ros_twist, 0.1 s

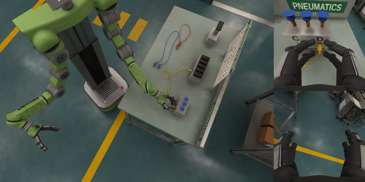R 342 -590 131, 81 24 -53, 50 -75 43, 126, tips 18 -74 147, 18 74 147, -18 74 147, -18 -74 147. L 730 195 71, 80 29 -53, 35 -94 1, 20, tips 18 18 147, 18 -18 146, -18 -19 146, -18 18 146. Base. Camera 794 -212 1361, -24 21 -95, 67 74 -1

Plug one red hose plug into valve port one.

right_twist: {linear: {x: 0.000, y: 0.000, z: 0.000}, angular: {x: 0.00, y: 0.00, z: 0.00}}
right_gripper: {position: 0.126}
right_thumb: {thumb_x: 0.000, thumb_y: 0.000, thumb_z: 0.000}
right_index: {index_x: 0.000, index_y: 0.000, index_z: 0.000}
right_middle: {middle_x: 0.000, middle_y: 0.000, middle_z: 0.000}
right_ring: {ring_x: 0.000, ring_y: 0.000, ring_z: 0.000}
left_twist: {linear: {x: -0.040, y: -0.003, z: 0.026}, angular: {x: 0.01, y: 0.11, z: -0.22}}
left_gripper: {position: 0.020}
left_thumb: {thumb_x: 0.000, thumb_y: 0.000, thumb_z: 0.000}
left_index: {index_x: 0.000, index_y: 0.000, index_z: 0.000}
left_middle: {middle_x: 0.000, middle_y: 0.000, middle_z: 0.000}
left_ring: {ring_x: 0.000, ring_y: 0.000, ring_z: 0.000}
cmd_vel: {linear: {x: 0.000, y: 0.000}, angular: {z: 0.00}}
